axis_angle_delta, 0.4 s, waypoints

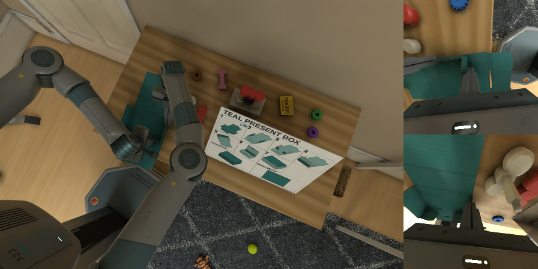R 560 -21 37, -51 -14 -85, 29 -96 -2, 2. L 446 -2 20, 18 5 -98, -94 -29 -18, 0. Base. Camera 485 -264 1009, 11 9 -99, 57 -82 -1

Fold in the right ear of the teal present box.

right position: -0.1 0.0 -0.2; rotation: 0.93 -0.09 0.35 0.1; gripper: 0.0
left position: -7.6 -0.9 0.9; rotation: -0.30 0.95 -0.01 11.2; gripper: 2.9
base: 0.0 0.0 0.0
